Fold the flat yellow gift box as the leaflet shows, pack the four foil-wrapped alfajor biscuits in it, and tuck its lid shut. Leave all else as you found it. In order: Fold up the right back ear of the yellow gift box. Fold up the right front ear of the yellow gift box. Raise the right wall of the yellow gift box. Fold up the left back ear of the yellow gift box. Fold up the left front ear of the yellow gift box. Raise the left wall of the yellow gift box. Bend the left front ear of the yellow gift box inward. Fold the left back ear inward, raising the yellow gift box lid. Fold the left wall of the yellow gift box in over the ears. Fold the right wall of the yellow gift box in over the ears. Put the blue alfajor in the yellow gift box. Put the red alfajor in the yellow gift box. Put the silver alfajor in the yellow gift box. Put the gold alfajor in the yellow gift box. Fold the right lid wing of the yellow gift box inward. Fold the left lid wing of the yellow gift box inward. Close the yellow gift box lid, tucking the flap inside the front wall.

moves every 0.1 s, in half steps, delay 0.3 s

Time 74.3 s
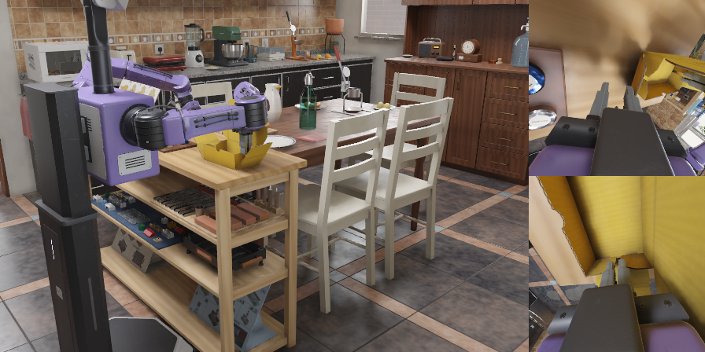C518 R481626709496600496573505568009e489571627 L431622762534586463559450436029e336549758

L506512496496500498500
L513520486492500494518
L529506467490500492500
L548482448490498492524
L565468430492500494500
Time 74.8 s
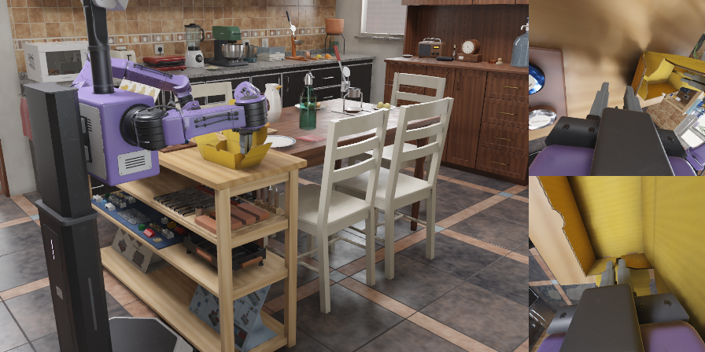C518 R481626709496600496573506568009e489571627 L431622762535586462558449437029e336550759

L573474421
L571494425498500498500e554488490
L563510434500500500500e554492490
L546520452508500506500e553488486
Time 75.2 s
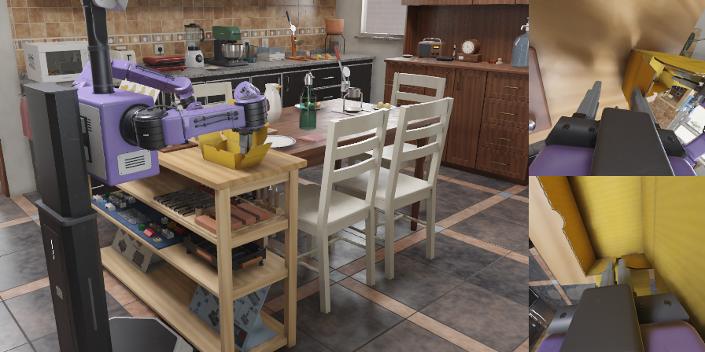C518 R481626709496600496573506568009e489571627 L437621756538583459556444440055e339550759

L533520465514500513495
L527520471519500517500
L525522473523500521493
L521528479525500523500
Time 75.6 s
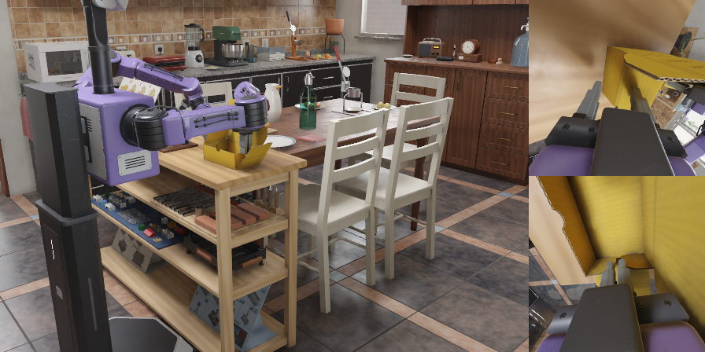C518 R481626709496600496573506568009e489571627 L447621745538583459557444440054e348547757

L512530490529500527497
L504530498533500529500
L500536502535500531494
L500540504537500533500
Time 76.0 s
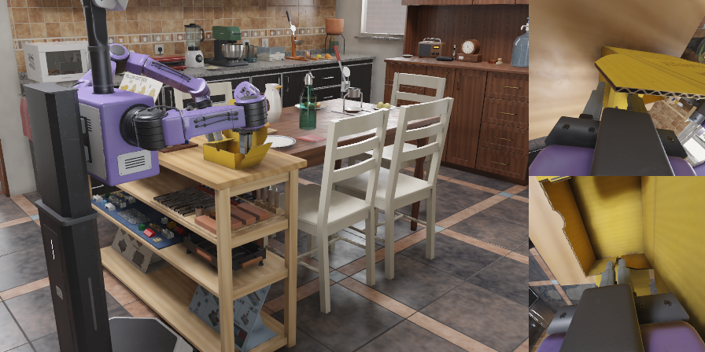C518 R481626709496600496573506568009e489571628 L451624740527591470562460433039e361540750

L502548502535500533500
L502552502529500527500
L500550504521500519500
L500538502512500510497
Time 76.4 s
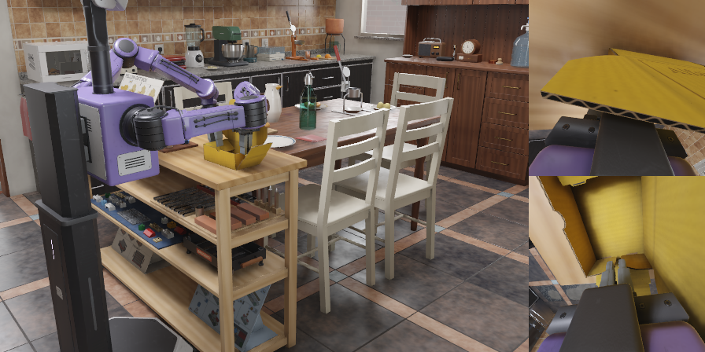C518 R481626709496600496573505568009e489571628 L451628740513598486567481428034e370536743

L500522502e512510498
L500514504504500504500e506508502
L496506508506500504490e504500498
L494504510506500506500
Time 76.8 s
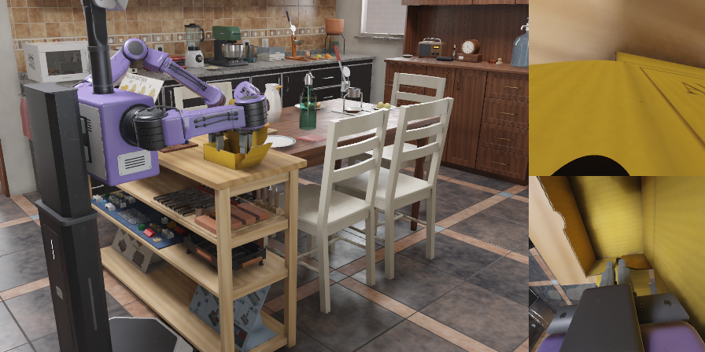C518 R481626709496600496573505568009e489571628 L451635740500600500568500427033e380537735

L492502512508500506490
L491502514508500508490
L491504514510500508490
L494504512510500508490
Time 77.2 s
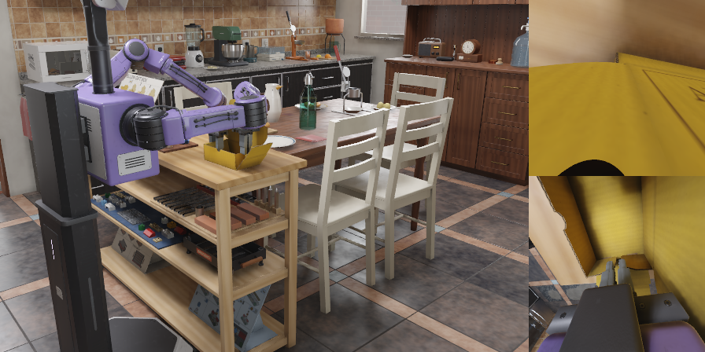C518 R481626709496600496573506568010e489571627 L451635741499600501568501427028e379537736

L496504508508500506490
L498504506
L500504504506500506492
L500504504504500506492
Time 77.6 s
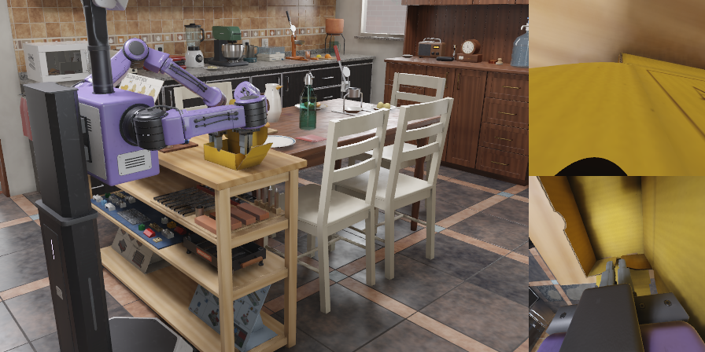C518 R481626709496600496574506568009e489571627 L450635742498600503568503427018e380536735

L500506502504500504493
L502518502504500504493
R502516500 L502528502504500504497
L502530502
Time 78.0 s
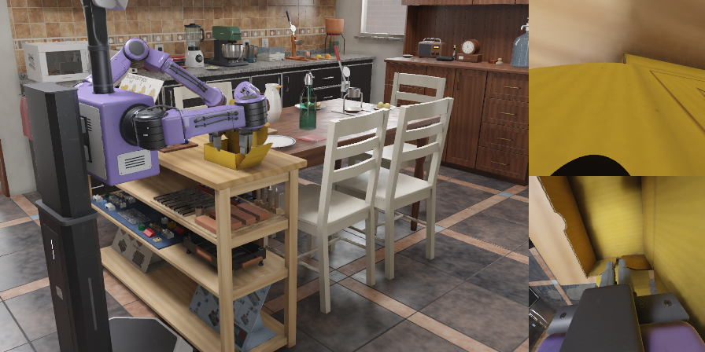C518 R481626709496600496573506568009e489571628 L449635742497600504568505427014e380536735

hold
hold
hold
hold
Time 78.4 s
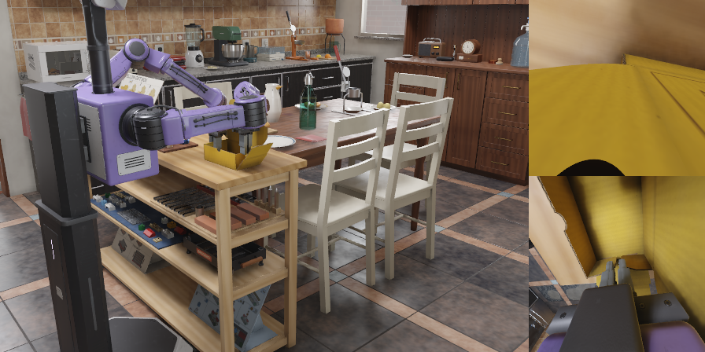C518 R481626709496600497573505568010e489571628 L449636742496600505568506427015e381537734

L500516500500500502511
hold
hold
hold
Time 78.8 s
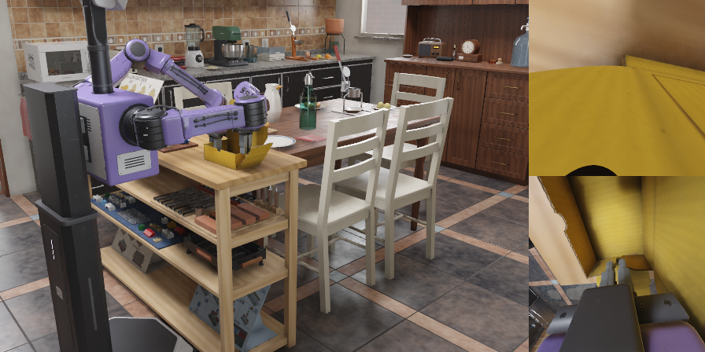C518 R481626709496600496573505568010e489571628 L449637742496600505568506427015e381537734

L502498504
L502464504498500500500
L502420502494500496500
L502384502492500494500e448456506
L502376500492500492500e446458504
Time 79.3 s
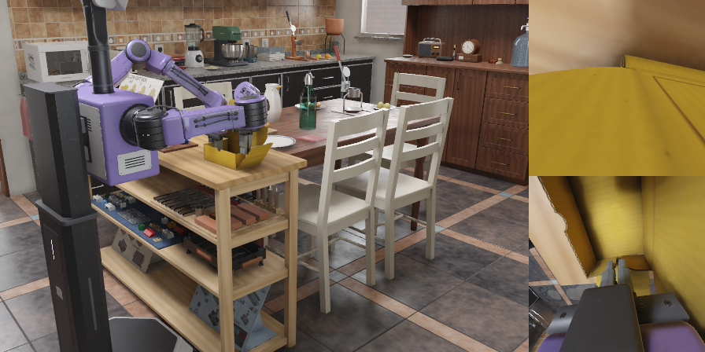C518 R481626709496600496573506568009e489571628 L449638742496600505568507427026e381537734

L504408500494500496500
L504448500496500498474
L504486500
L504504500
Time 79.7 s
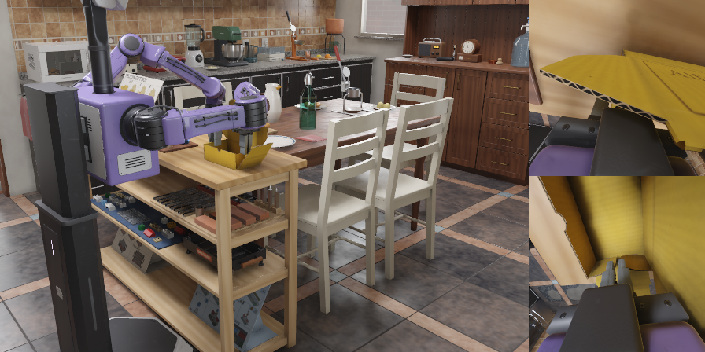C518 R481626709496600496573506568008e489571628 L449623742499600502568502427026e375532734

hold
hold
hold
hold
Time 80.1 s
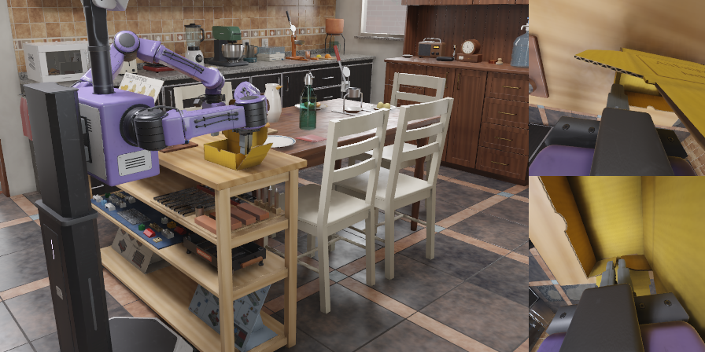C518 R481626709496600496573506568008e489571628 L450617742500600500568500427000e373530734

hold
L502502502
L502504502
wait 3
L504520500
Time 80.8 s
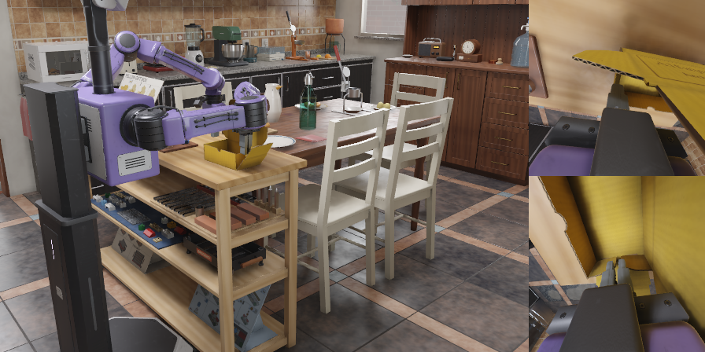C518 R481626709496600496573506568008e489571628 L450618742500600500568500427000e373530734

L506536498
L506548498
L504546500
L502532500
hold
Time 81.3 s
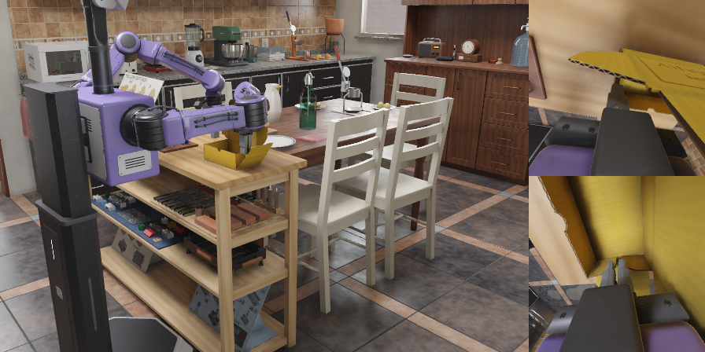C518 R481626709496600496573506568008e489571628 L450620742500600500568500427000e374531734

hold
L500526502
hold
hold
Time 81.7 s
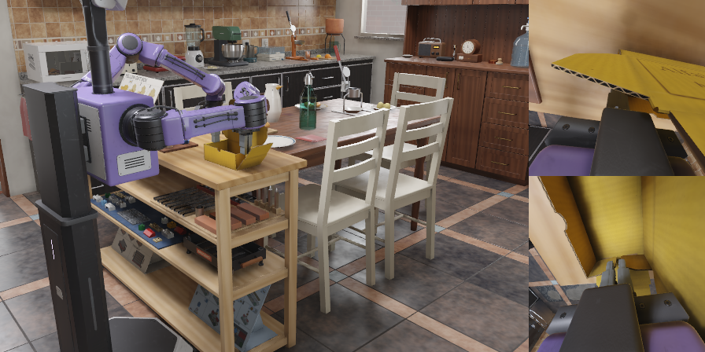C518 R481626709496600497574505568009e489571628 L450623741501600500568500427000e375532735

R500494498
R498472496498504500509
R498452490504532496500e505468478
R501440486508564490507e505454464
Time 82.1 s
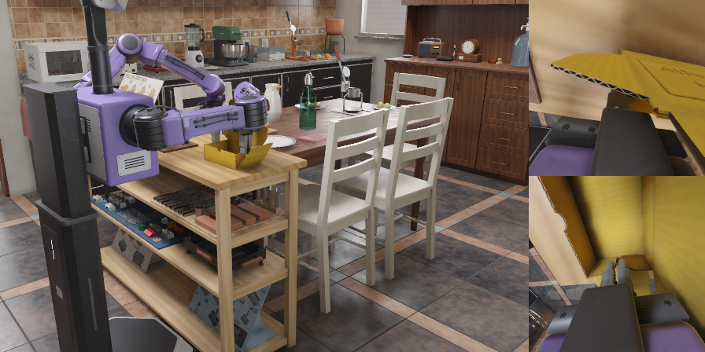C518 R481626709496600497574505568009e489571628 L450623741501600500568500427000e375532735

R507440482512590490500e506448454
R515446479510600492500e502444456
R523452477506604500500e500450458
R529460475504604508500e497454462
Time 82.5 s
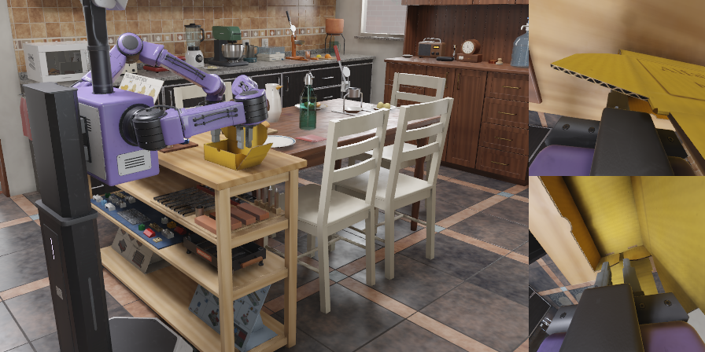C518 R480618706500600501589500545024e490565623 L450623741500600501568500427000e375532735

R537466473501604514500e497462462
R541470474501604518503e500472460
R547472470503604520500
R554476462505600522503
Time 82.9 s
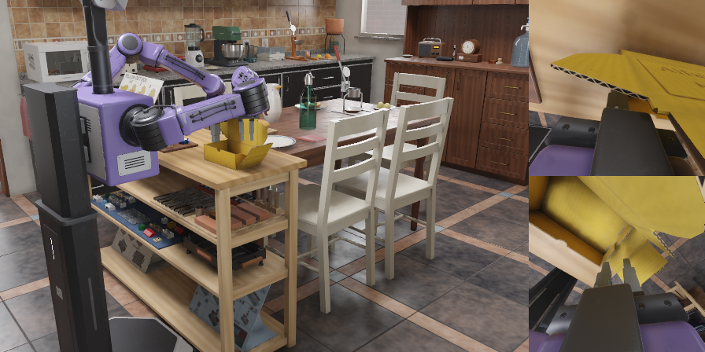C518 R484610702500600505599501489024e490557616 L450623741500600501568500427000e375532734

R566490445509582526500
R579504427515558529500e512528398
R587526415521532531500e512554386
R583546417527514531500e508568390
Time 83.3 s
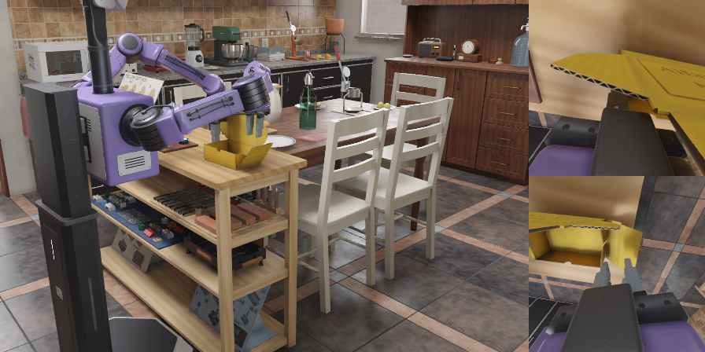C518 R491606697493599509581511442028e490554610 L450623741500600500568500427000e375532735

R560572440529504529500e503570412
R531588473529500527503e500566438
R496582512525500523500
R472562539519500517500
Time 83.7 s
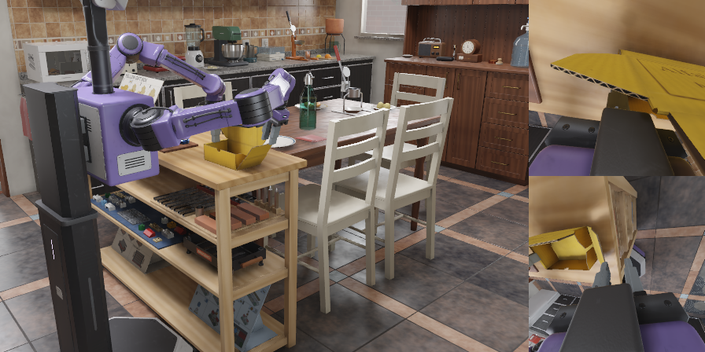C518 R505611682477594525564534431028e492563589 L450623741500600501568500427000e375532735

R470534541512500510500
hold
hold
hold
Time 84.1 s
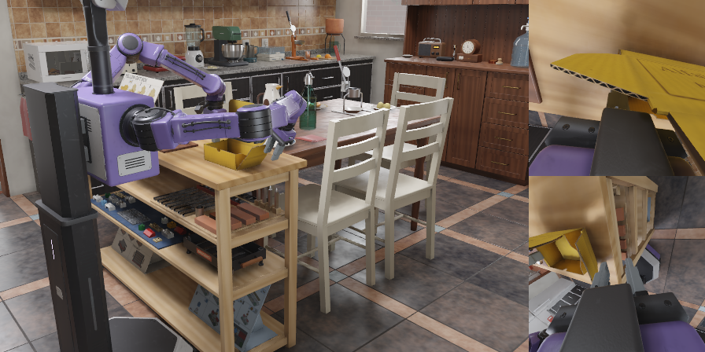C518 R502622685467587536559549436031e493570587 L450623741500600501568500427000e375532734

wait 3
R504504506
hold
hold
R504504504
hold
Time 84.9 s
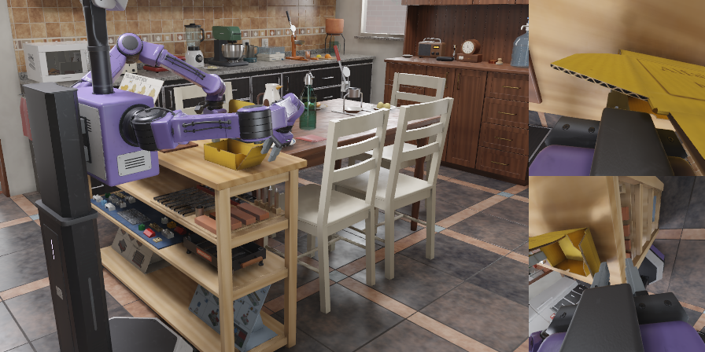C518 R501623686466587537559550437031e493570587 L450623741500600501568500427000e375532734

hold
R495510514504500504500
R485512525508500508516
R466498545510500510500
R452480560510500510523
R439470576e505492538
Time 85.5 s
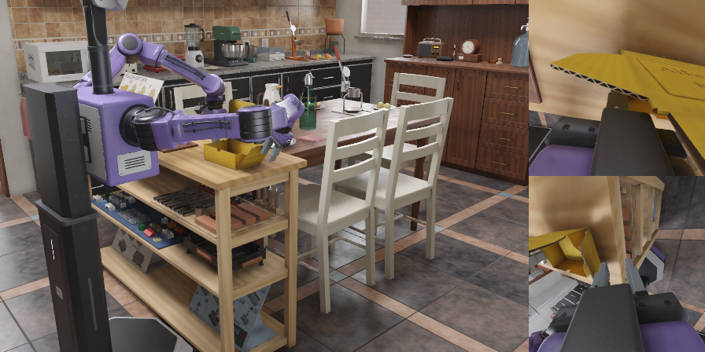C518 R500623687465585538558552437032e493571588 L450623741500600501568500427000e375532735

R433476581e506494552
R435496578
R443514568500500500500
R460522550494500494500
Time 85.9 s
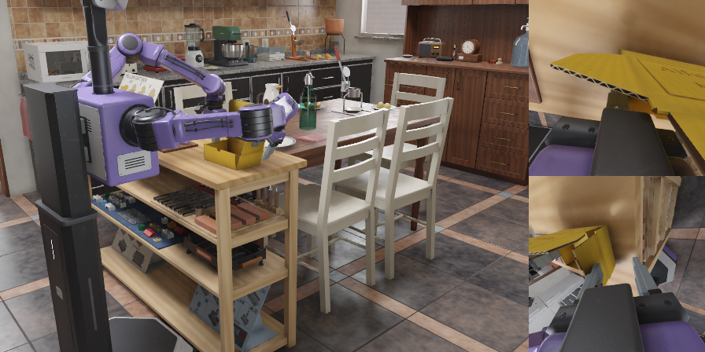C518 R493620696461582542556557440055e494570591 L450623741500600501568500427000e375532734

R473524537486500487495
R479524531481500483500
R479526529477500479493
R485528523473500477500
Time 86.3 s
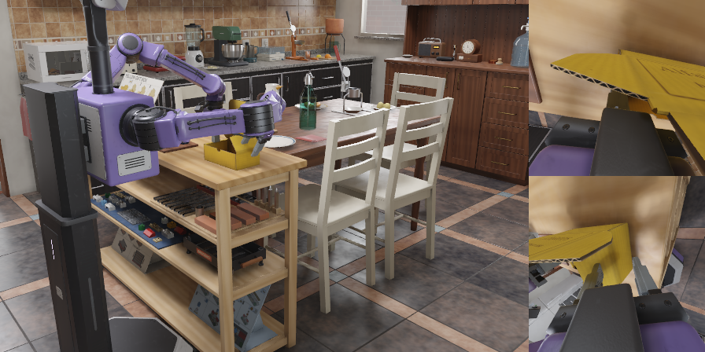C518 R484621706463583541556555439053e494570600 L450623741500600501568500427000e375532735

R493532514471500475497
R502534506467500471500e483470565
R506534500465500469495e481474565
R506540500463500467500
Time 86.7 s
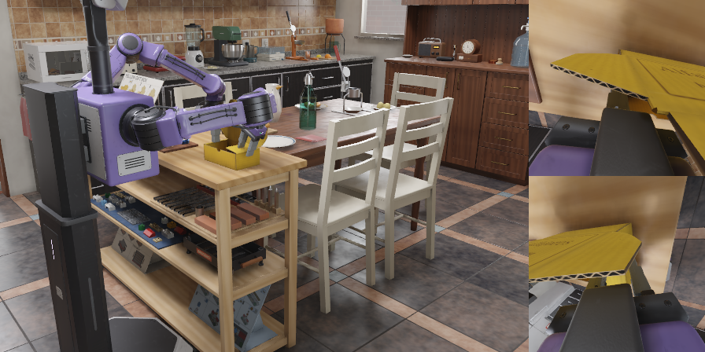C518 R480624709473591530562540433039e493565609 L450623741500600501568500427000e375532734

R506548502463500469497
R506550502469500473500
R506550502479500481500
R506536502488500490500
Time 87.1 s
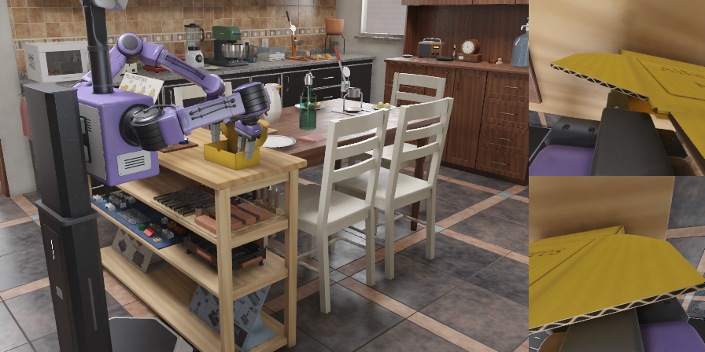C518 R480630709492599510567513427032e489559622 L450623741500600501568500427000e375532735

R504524502
R506510498494500496500
R510504496494500496490
R512502494492500494500
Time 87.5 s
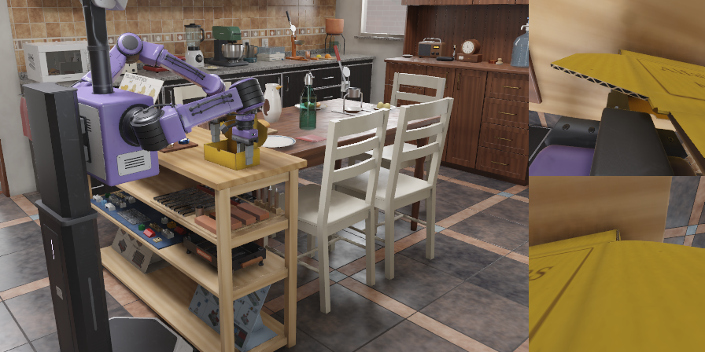C518 R481636709500600500568500426032e486559629 L450623741500600501568500427000e375532735

R512502492492500494490
R512502492492500494490
R512502494492500494490
R508502498492500494490
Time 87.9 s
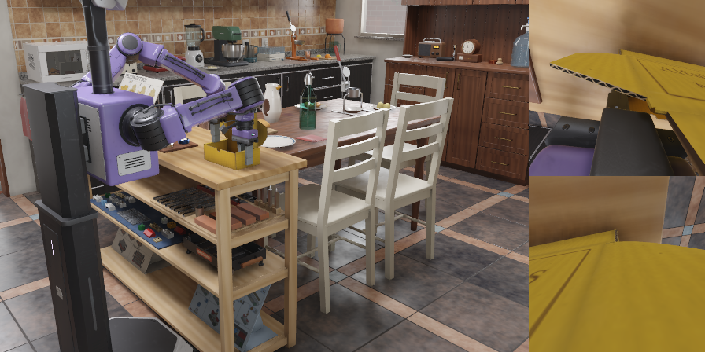C518 R481636708501600499568498426026e486558629 L450623742500600501568500427000e375532735

R506504500
hold
R504504504498500498492
R504504504498500500492
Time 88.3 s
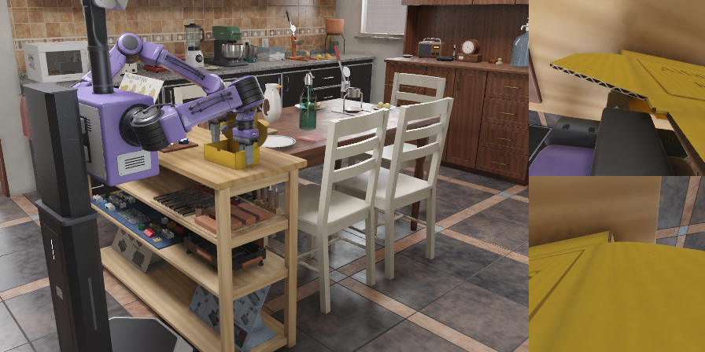C518 R482635707504600496568494427015e486557629 L450623741500600501568500427000e375532735

R502506504498500500493
R502518504498500498493e502512506
R502528504496500498497
R502528504
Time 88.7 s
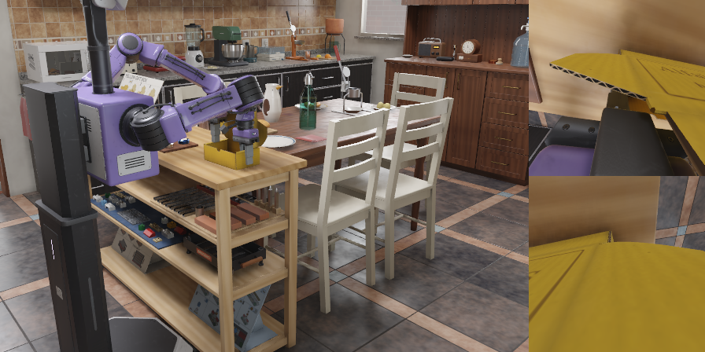C518 R482635707504600496568495427014e486557629 L450623742500600501568500427000e375532734

R502526504
hold
hold
hold
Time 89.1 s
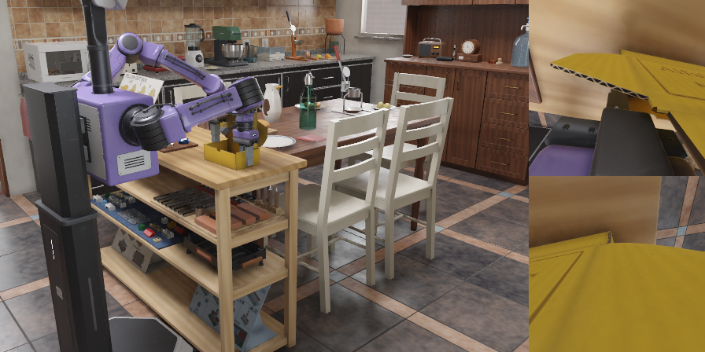C518 R483637707505600496568494427015e486558630 L450623741500600501568500427000e375532735

R502518504498500500511
hold
hold
hold
R504500504
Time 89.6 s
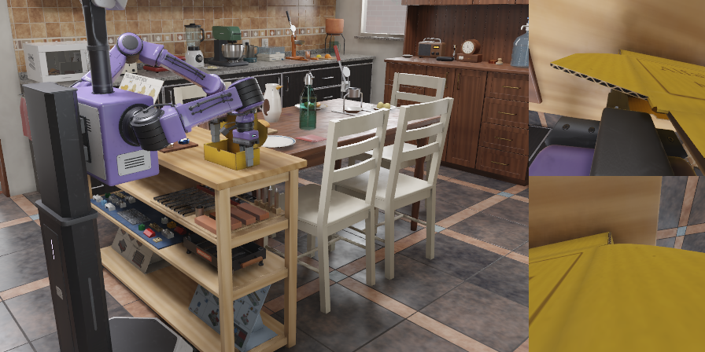C518 R483637707505600496568494427017e486559630 L450623741500600501568500427000e375532735

R502466504502500502500
R502424504504500506500e499468478
R502386504508500508500e497454468
R502378504508500508500e495454468
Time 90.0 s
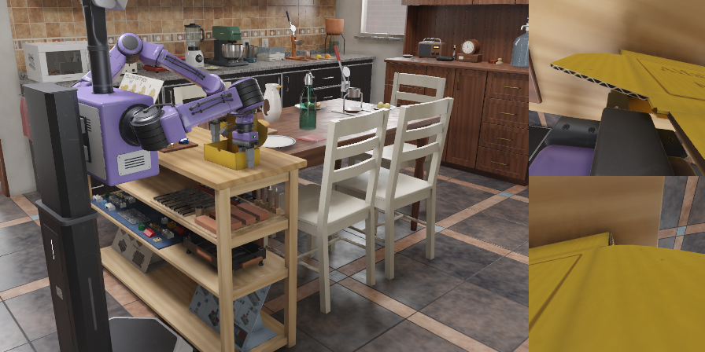C518 R482638707505600495568493427026e486559630 L450623741500600501568500427000e375532735

R502408506e495466478
R502450506502500504474
R502488506
R504506504
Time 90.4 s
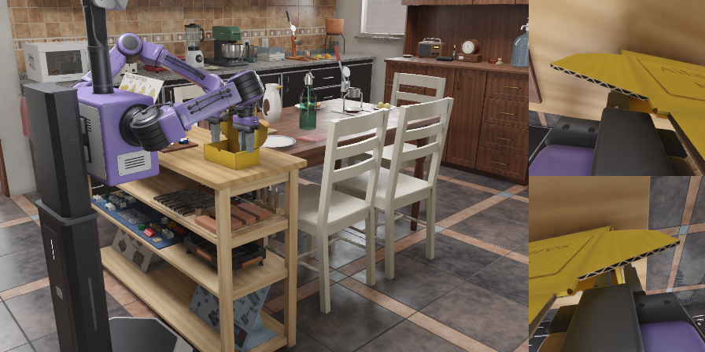C518 R482621707501600500568499427026e486553626 L450623741500600501568500427000e375532735

R504510504
hold
hold
hold
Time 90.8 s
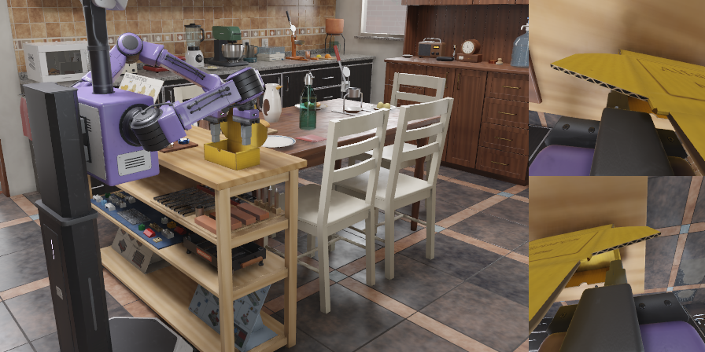C518 R482617707500600500568500427000e485551625 L450623741500600501568500427000e375532735

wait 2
R504520504
R504538506
R504550506
R504548504
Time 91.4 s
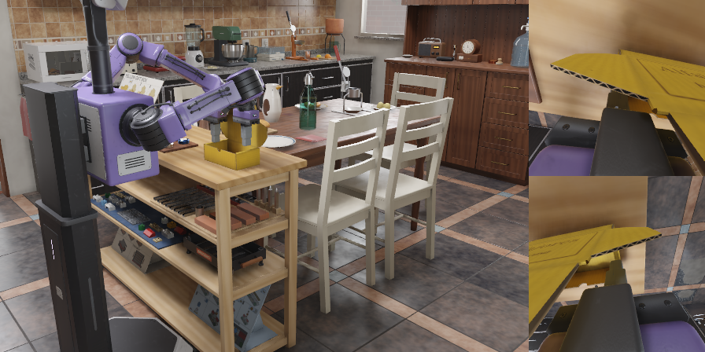C518 R482618707500600500568500427000e485551625 L450623741500600501568500427000e375532735

R502534504
hold
hold
hold
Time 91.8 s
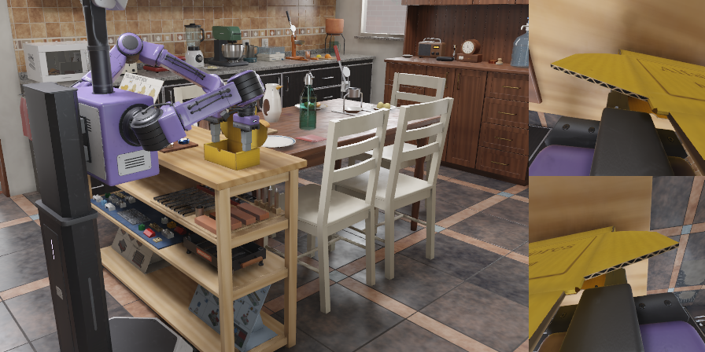C518 R482623708500600501568500427000e486553626 L450623741501600501568500427000e375532735

hold
hold
R504498500 L500498502
R506470498e498488490 L496474508498498502516
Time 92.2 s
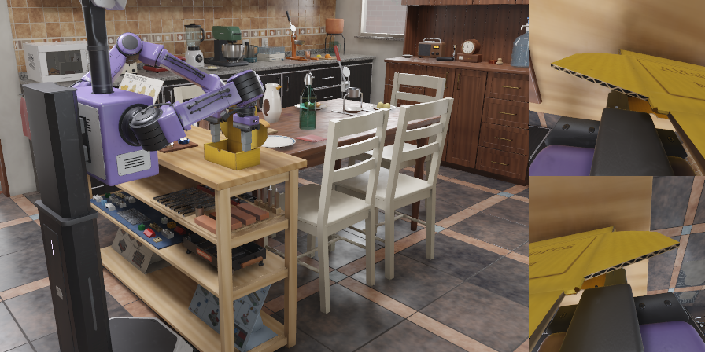C518 R482623708500600501568500427000e486553626 L450623741501600501568500427000e375532735

R519436485502500500500e501476470 L475458533502490500500e460478506
R529404467506500498500e502464448 L447452564506480496523
R540392450510500494500e505464426 L427470581510470494500
R546394442512500494500e505468414 L423494585512464494509
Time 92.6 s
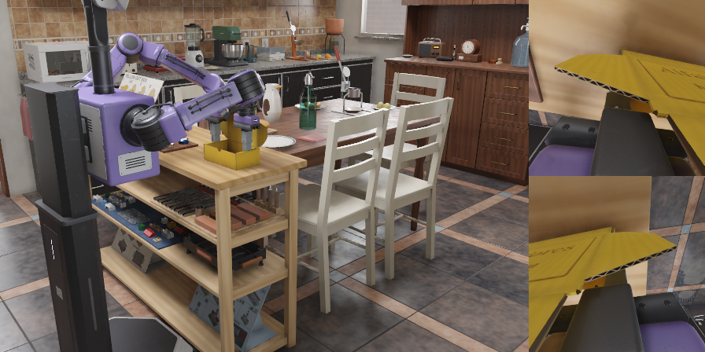C518 R483620708500600500568500427000e485552624 L450621743500600500569500428016e373531734

R552400440514500495500e506476410 L429514585514458495500
R556406440516500495500e504482410 L433522585514456495509
R548416444514500495500e501488422 L433524583514456495500
R536432453512500494500 L429522581514456493509
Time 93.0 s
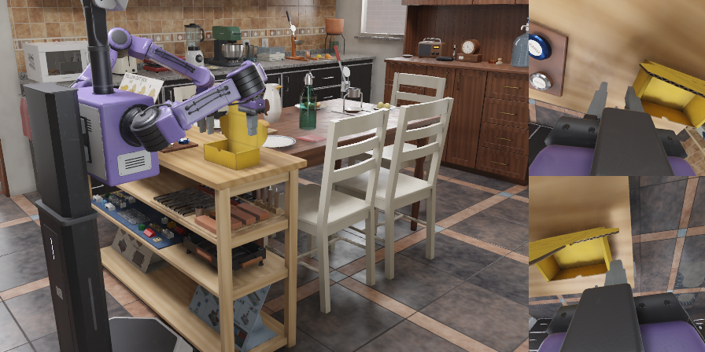C518 R489604700502600506568503427000e486547615 L439617754502600506579501439034e365527736

R521456471 L429522581516456493500
L429522583516456493509
L431524583516456495500
L433522581514456495505e490494496
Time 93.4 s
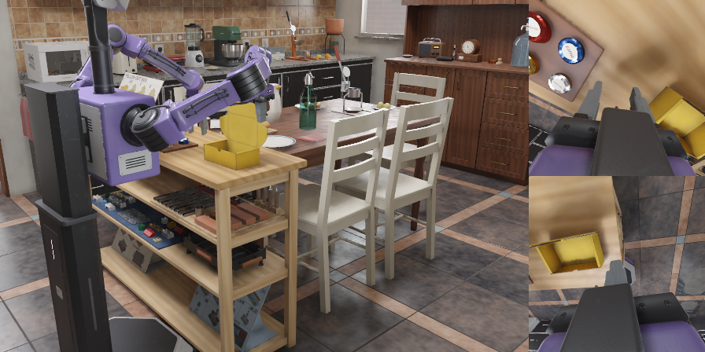C518 R497591692505599514568507427000e487545602 L428621768503599514592502461052e358524737

L441520570512462494500e494498498
L452516556510468494500e496500500
L469510535
hold
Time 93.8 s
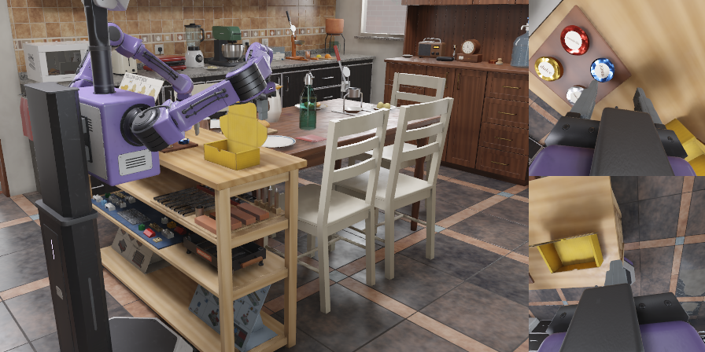C518 R498590691505599515568507427000e487544600 L415625783502597524599501488066e355522735

L496500506
hold
hold
hold
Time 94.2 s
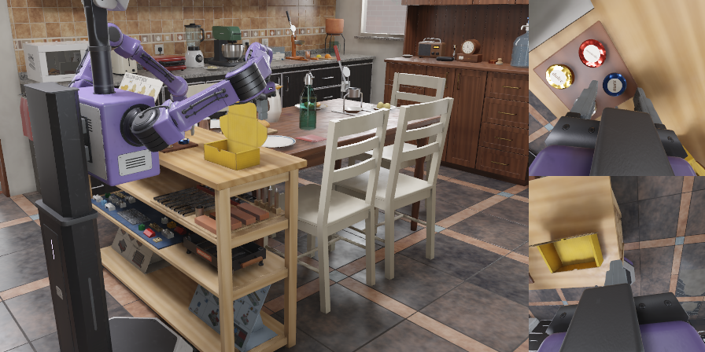C518 R498590691505599515568507427000e487544600 L411626787501596527600500496066e355522735

hold
hold
R498498496 L498500498
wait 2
R498500498
hold
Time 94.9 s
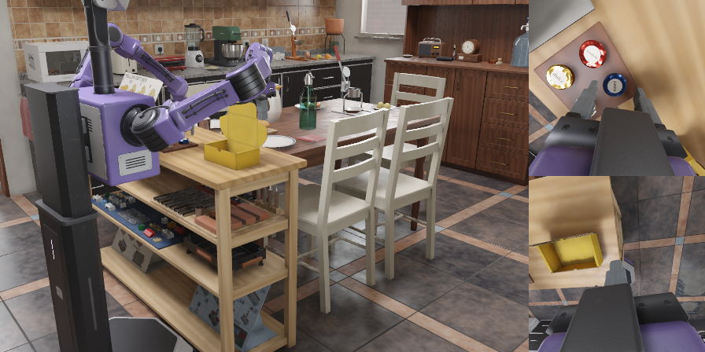C518 R498589691505599515568507427000e487544600 L411626787501596527600500496066e355522735

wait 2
L500522500
L500542502
L502554502
L502548502
